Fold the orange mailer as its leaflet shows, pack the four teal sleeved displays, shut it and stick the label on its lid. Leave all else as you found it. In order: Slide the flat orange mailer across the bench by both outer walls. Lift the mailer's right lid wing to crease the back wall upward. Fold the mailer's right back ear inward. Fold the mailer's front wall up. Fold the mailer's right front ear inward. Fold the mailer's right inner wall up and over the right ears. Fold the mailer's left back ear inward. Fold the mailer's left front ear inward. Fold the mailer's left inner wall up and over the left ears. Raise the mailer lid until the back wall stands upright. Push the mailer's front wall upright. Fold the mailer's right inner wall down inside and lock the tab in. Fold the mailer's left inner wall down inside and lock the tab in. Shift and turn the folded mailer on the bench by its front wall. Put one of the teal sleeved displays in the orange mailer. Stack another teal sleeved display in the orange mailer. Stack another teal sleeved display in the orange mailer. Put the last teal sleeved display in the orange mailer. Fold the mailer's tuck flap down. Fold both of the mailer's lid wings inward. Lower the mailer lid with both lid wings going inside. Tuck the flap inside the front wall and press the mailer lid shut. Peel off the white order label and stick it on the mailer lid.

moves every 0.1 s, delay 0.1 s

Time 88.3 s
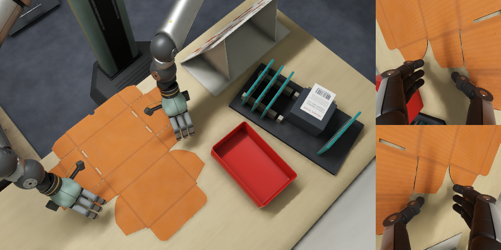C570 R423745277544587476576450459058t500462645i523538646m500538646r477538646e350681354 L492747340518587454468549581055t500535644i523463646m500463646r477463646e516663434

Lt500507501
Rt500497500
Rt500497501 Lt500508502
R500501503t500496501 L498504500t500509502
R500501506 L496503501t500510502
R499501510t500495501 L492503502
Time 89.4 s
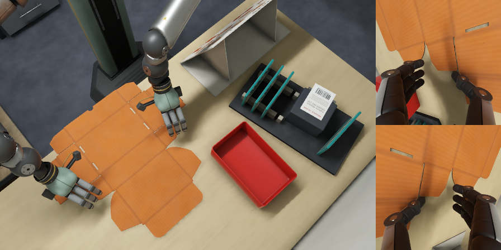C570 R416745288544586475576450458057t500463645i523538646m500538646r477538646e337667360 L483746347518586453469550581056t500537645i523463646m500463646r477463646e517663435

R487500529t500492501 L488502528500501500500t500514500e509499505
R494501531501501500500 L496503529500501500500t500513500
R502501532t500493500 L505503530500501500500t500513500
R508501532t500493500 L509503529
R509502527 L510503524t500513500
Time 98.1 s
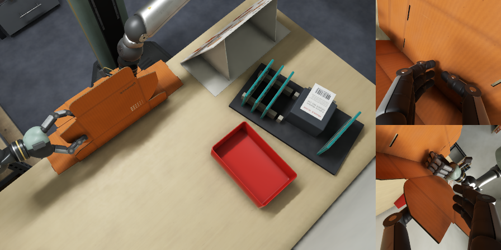C570 R418716328581528552471442576059t500461645i523538647m500538647r477538647e331655365 L442749359476584452537554576011t500514644i523485647m500485647r477485647e518666435

R515500485510507506500
R518501482511508507500
R517502482511508508500e516529487
R514503484510507507500e522534485 Lt500523506
R513503484510507507500e524528485
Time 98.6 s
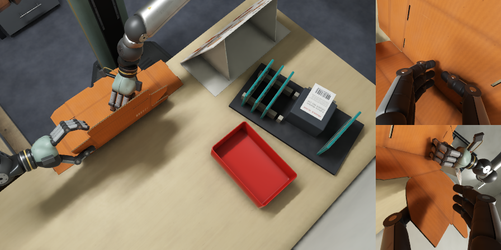C570 R425717319585528546488427567059t500461645i523538647m500538647r477538647e338667359 L442749359476584452537553576011t500514644i523485647m500485647r477485647e518666435

R512506483511508508500t500500499e521518487
R511508482511508509500t500500499e521511488
R510509480512509509500t500499500
R506508479509508507500
R498510480505505506500
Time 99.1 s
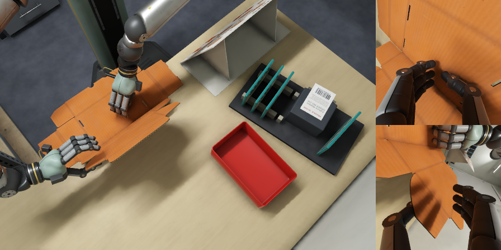C570 R430722306587531538509414549060t500461645i523538647m500538647r477538647e350674352 L442748359476584452537554576011t500514644i523485647m500485647r477485647e518666435

R494508480503504505500
R493507479503504504500e526488487 Lt500524505
R491509478503504505500e522487490
R489509478502504505500e519492493
R490508482502503504500e518497494 Lt500523505
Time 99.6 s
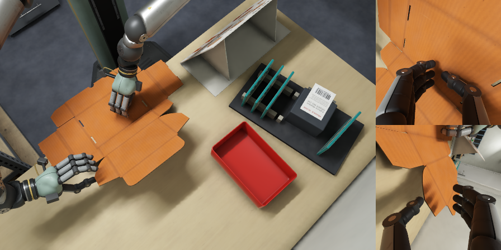C570 R425726295587535534519412544060t500460645i523538647m500538647r477538647e362668346 L442748359476584452537554576011t500515644i523485647m500485647r477485647e518666435

R493507487502502503500
R496503494501501502500
R499501499
hold
hold
hold
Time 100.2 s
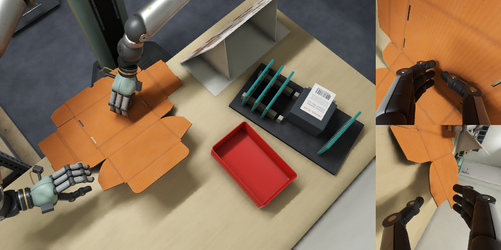C570 R423728291587537534522412542060t500460645i523538647m500538647r477538647e366668344 L442749359476584452537554576011t500515643i523485647m500485647r477485647e518665435

hold
R500500502
Lt500523506
R501500501
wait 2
R499501503500501501500
R493507510500502503500t500497500i500503500m500503500r500503500
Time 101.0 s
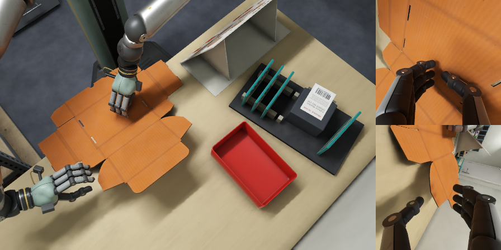C570 R423729291586538533523412541060t500460645i523538647m500538647r477538647e366668344 L442748359476584452537554576011t500515644i523485647m500485647r477485647e518665435

R488514518500503504500
R487516521500503504500
R489515521500502505500e466510516
R491513520500502505500e463504518 Lt500522506
R492512519500502504500e466497519
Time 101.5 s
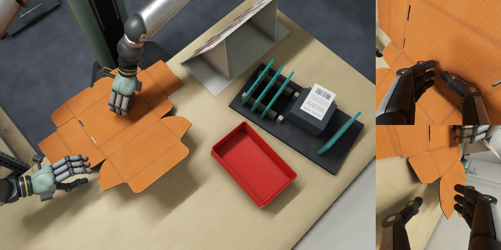C570 R417738301584546529533414540065t500458645i523540647m500540647r477540647e348672353 L442748359476584452537554576011t500515644i523485647m500485647r477485647e518666435

R502510520500502502500
R514507522
R513500522
R506494521
R499489520
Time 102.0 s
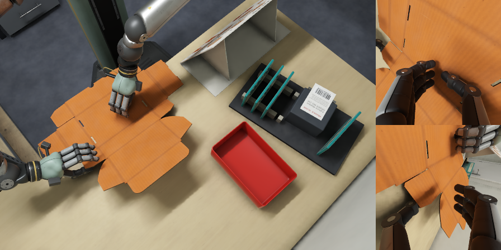C570 R421740311584547528535415539065t500458645i523540647m500540647r477540647e336666360 L442748359476584452537554576011t500514644i523485647m500485647r477485647e518666435

R495485519
R496484520
R499486521
R504488521
R509491522
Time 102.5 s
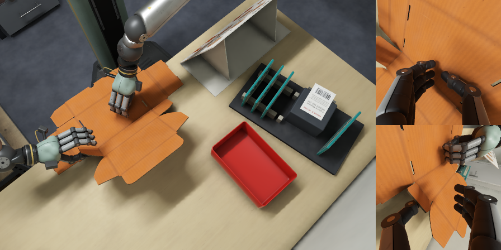C570 R421732323584547528535415540066t500457645i523540647m500540647r477540647e330653366 L442748359476584452537554576011t500514644i523485647m500485647r477485647e518666435

R513495521
R516498518
R519502515
R521506512t500501501
R518507509
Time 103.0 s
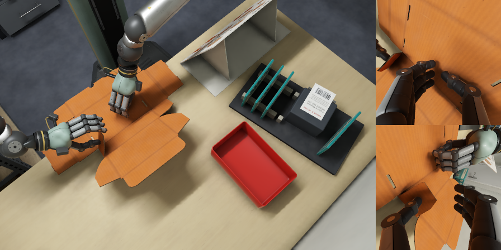C570 R430732330584547528535415539066t500457645i523540647m500540647r477540647e330653366 L442748359476584452537554576011t500514644i523485647m500485647r477485647e518666435

R512506505t500501501 Lt500522505
R507503502t500501500
hold
hold
R500499501
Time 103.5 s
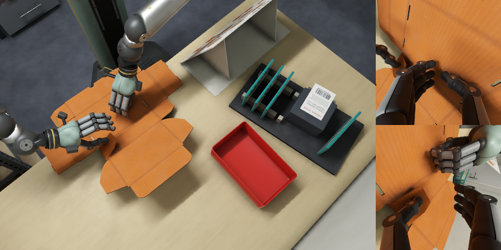C570 R433734331584547528535415539065t500458645i523540647m500540647r477540647e331655365 L442749359476584452537553576011t500514644i523485647m500485647r477485647e518666435

R499499501
R493496497
R486493493
R476489490t500499500
R468486490
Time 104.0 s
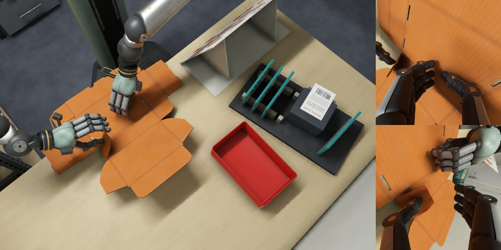C570 R427731329584547528535415539064t500458645i523540647m500540647r477540647e330652367 L442749359476584452537553576011t500514644i523485647m500485647r477485647e518666435

R460486494501502500500
R456488499502504500500
R457494507504509500500
R460500512506515500500
R463504514506517500500
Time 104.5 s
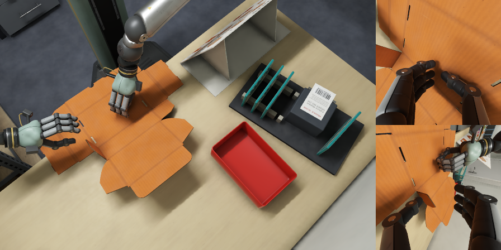C570 R405727330587546518539413529065t500458645i523540647m500540647r477540647e323640378 L442749359476584452537553576011t500514644i523485647m500485647r477485647e518666435

R463505515506517500500
R464505515507517499500
R464505514507517499500
R463505515507517500500 Lt500523506
R464506515506517500500
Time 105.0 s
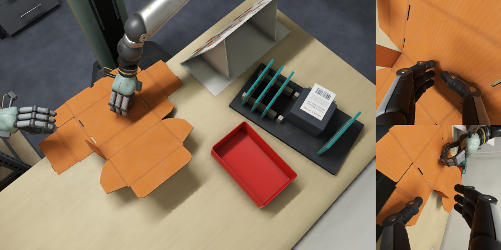C570 R383730338590544492544410501065t500458645i523540647m500540647r477540647e316635393 L442749359476584452537554576011t500514644i523485647m500485647r477485647e518666435

R470513520505515498500
R476523525503512497500
R485531529501508496500 Lt500523505
R494536532500506495500
R513529531499502496500
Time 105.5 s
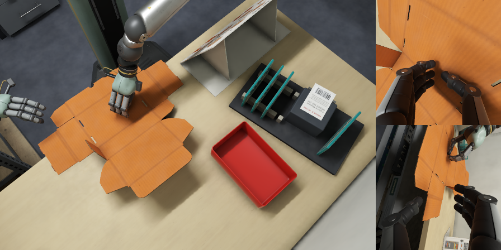C570 R374743351590538478537407491065t500458645i523540647m500540647r477540647e311642399 L442748359476584452537554576011t500514644i523485647m500485647r477485647e518666435

R533518529499499497500
R544510529500498498500e503512487
R546506528500497499500e504510487
R543501530500496500500
R540497532500495500500
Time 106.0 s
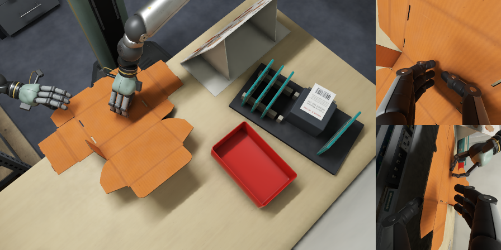C570 R398749368592534481534406494065t500458645i523540647m500540647r477540647e313649393 L442749359476584452537554576011t500514644i523485647m500485647r477485647e518666435

R531489525500496500500
R522482517
R512477507
R507474499500499501500
R509474492501499503500
